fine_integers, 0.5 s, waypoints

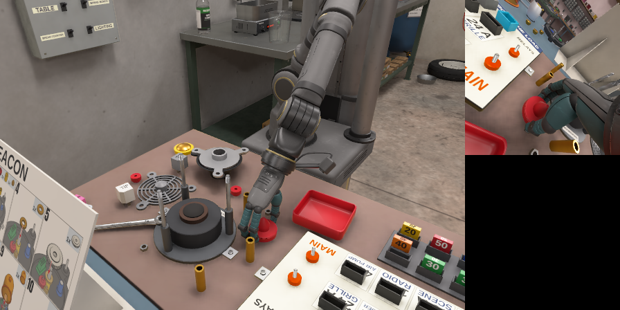R 452 174 15, 0 0 -100, 100 -10 0, 47, tips 12 7 105, 20 66 105, 5 66 105. Base. Camera 852 441 470, -65 -55 -52, -64 77 -2
45185,17370,1547,-23262,-21107,15,4684,1236,672,10484,2045,6600,10511,499,6632,10547,0,0,0

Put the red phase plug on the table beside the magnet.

45202,17331,1298,-23252,-21103,11,3193,1285,1273,10434,1995,6350,10461,549,6383,10498,10,-7,1
